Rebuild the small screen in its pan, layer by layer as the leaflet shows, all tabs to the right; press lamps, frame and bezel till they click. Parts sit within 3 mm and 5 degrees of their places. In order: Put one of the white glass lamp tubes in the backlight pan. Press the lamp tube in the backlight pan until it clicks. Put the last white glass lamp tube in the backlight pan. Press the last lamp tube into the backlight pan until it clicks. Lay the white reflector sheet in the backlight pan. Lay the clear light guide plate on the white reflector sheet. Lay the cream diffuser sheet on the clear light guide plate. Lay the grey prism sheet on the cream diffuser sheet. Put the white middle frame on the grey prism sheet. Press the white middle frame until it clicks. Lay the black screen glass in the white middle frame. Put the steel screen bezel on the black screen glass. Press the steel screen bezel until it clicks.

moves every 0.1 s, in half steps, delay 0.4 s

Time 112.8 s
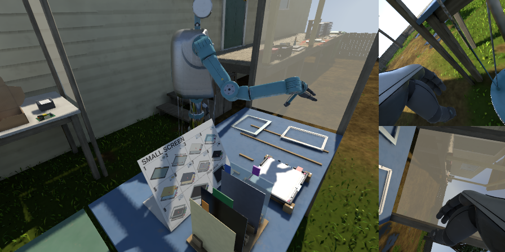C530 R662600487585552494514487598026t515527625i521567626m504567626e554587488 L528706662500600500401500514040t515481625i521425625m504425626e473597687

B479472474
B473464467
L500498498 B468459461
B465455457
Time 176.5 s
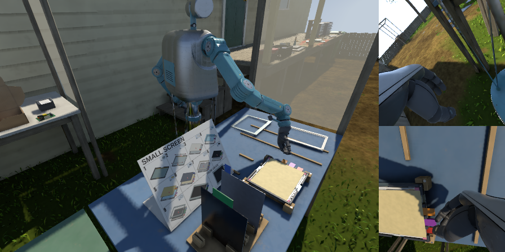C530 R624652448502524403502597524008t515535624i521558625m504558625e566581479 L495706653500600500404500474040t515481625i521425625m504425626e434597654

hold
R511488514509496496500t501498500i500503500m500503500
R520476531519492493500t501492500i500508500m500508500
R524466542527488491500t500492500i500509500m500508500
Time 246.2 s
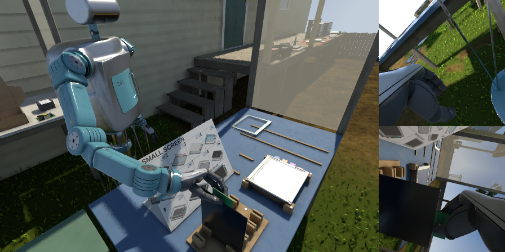C530 R521617346576550460553485583001t515539625i521555626m504556625e414587383 L420706555500600500406500535040t515481625i521425625m504425626e370596590

Rt505538480i498478488m500492494
Rt505539478i497477486m501490494
R500500500t505537479i497475486m501488494
R500498500t505536480
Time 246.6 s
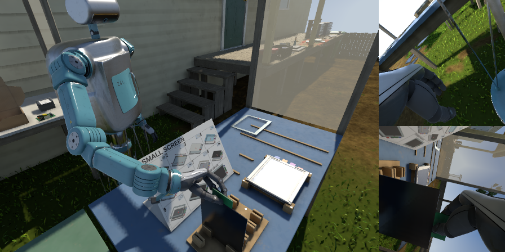C530 R521617346576551460554485583000t515539625i522552626m504553625e414587383 L420706555500600500406500535040t515481625i521425625m504425626e370596590

R500488500
R500476500
R498460500
R498444500
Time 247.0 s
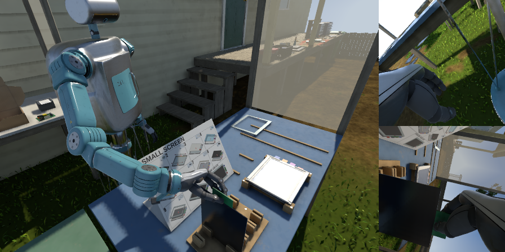C530 R521617346576551460554485583000t515542624i521553626m504554625e415587383 L420706555500600500406500535040t515481625i521425625m504425626e370596590

R498422500502502500500
R494406499500508500500
R477402498500520500500
R457408500500530500500
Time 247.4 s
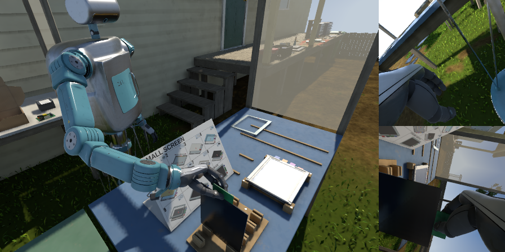C530 R521609346576551460554485583000t515543624i521553626m504554625e412586381 L420706555500600500406500535040t515481625i521425625m504425626e370596590

R435422500502532500500
R416436497502530500500
R406454495502526500500e413500491
R399466494500524500500e418516509
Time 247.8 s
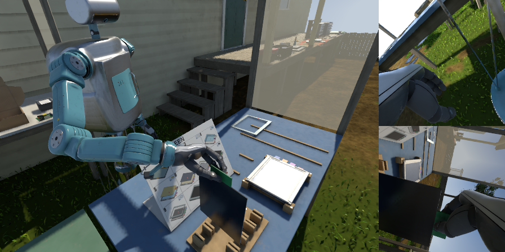C530 R516590345570551449565486575000t515543624i521553626m504554625e403581373 L421706555500600500406500535040t515481625i521425625m504425626e370596590

R397476490500522500500e422524520
R394482489500520500500e426528528
R392488489502518500500
R390492489502518502500
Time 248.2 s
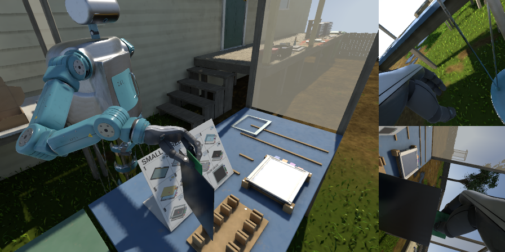C530 R496579344558551437578486561000t515543624i521553626m504554625e384580371 L420706555500600500406500535040t515481625i521425625m504425626e370596590

R390496487500516502500
R392498487500516502500
R390502487500516500500
R390504489502514500500
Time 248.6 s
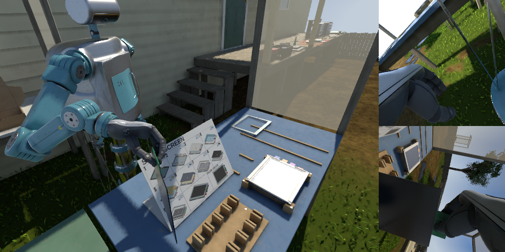C530 R473576342550551430585486550000t515543624i521553626m504554625e369586377 L420706555500600500406500535040t515481625i521425625m504425626e370596590

R390506487502514502500
R390506487500514502500e445514565
R390508487500512502500
R390510489502512500500
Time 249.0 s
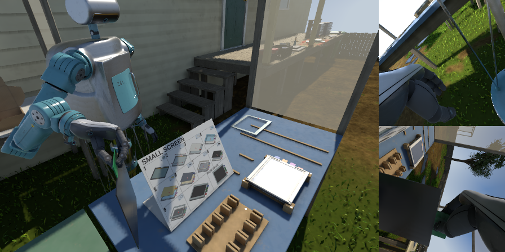C530 R450575339542551425590485541000t515542624i521553626m504554625e354590389 L420706555500600500406500535040t515481625i521425625m504425626e370596590

R388512490502512500500
R390510489500512500500
R392510487500512500500
R392512487500512500500
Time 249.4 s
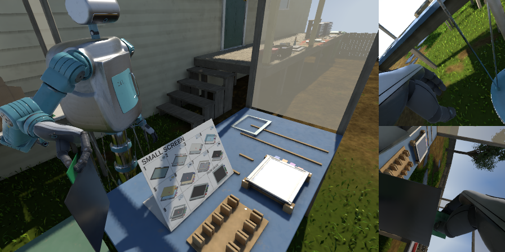C530 R427576337535551421594486532000t515543624i521553626m504554625e342591403 L421706555500600500406500535040t515481625i521425625m504425626e370596590

R392512489500510502500e480498556
R392512489500510502500
R392514489500510500500
R392514489500510500500
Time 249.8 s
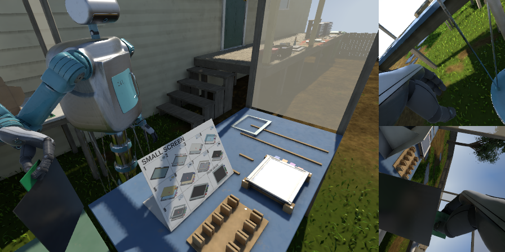C530 R404579334528551419596486525000t515542624i521553626m504554625e334590417 L420706555500600500406500535040t515481625i521425625m504425626e370596590

R392514489500510500500
R393514491500510502500
R395516490500510502500
R394516489500510500500
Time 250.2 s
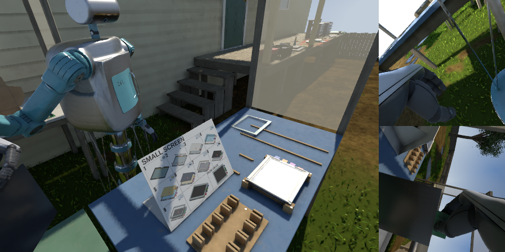C530 R380581332523551417597486518000t515542624i521553626m504554625e331589426 L420706555500600500406500535040t515481625i521425625m504425626e370596590

R392516489500510500500
R392516489500510500500e501500486
R394516489500508502500e500500480
R396518488502508502500
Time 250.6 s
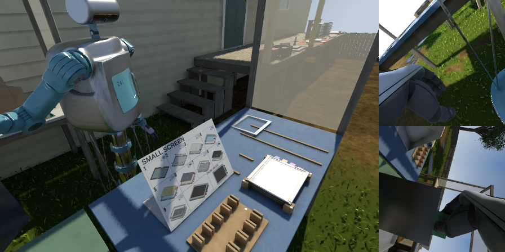C530 R357585329517551416598486511000t515542624i521553626m504554625e329588430 L420706555500600500406500535040t515481625i521425625m504425626e370596590

R396518488502510502500
R395518490500510500500
R395518490500510500500
R399518490500510502500
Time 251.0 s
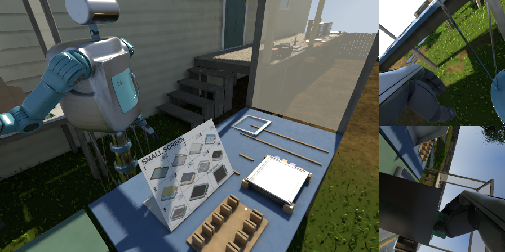C530 R334589327512551415599487506000t515542624i521553626m504554625e328586426 L421706555500600500406500535040t515481625i521425625m504425626e370596590

R413516489500510502500
R433512492500508502500
R463506497
hold
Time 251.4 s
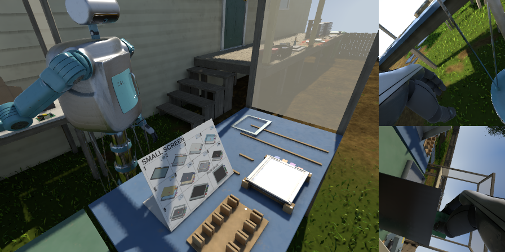C530 R311593325507551414599486499000t515542624i521553626m504554625e324579420 L420706555500600500406500535040t515481625i521425625m504425626e370596590

hold
R500500500
hold
hold
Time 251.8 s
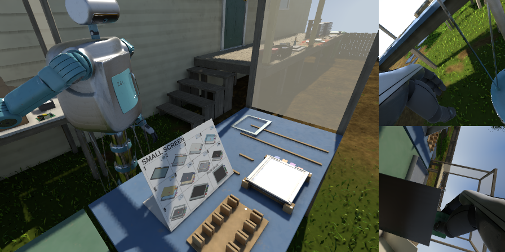C530 R302594324504551414599487496000t515542624i521553626m504554625e322574415 L420706555500600500406500535040t515481625i521425625m504425626e370596590

Rt506535481i498474486m501487493
B504501505
B511503513
B518506522
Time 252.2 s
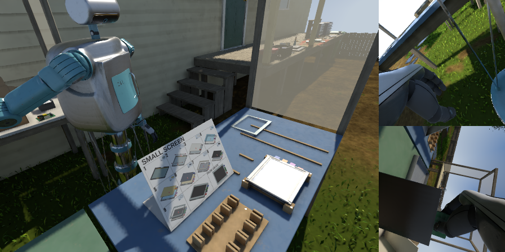C530 R302595324503551414599487496000t515542624i521553626m504554625e322574415 L420706555500600500406500535040t515481625i521425625m504425626e370596590

B526508531
B533510540
B538513547
B543515554
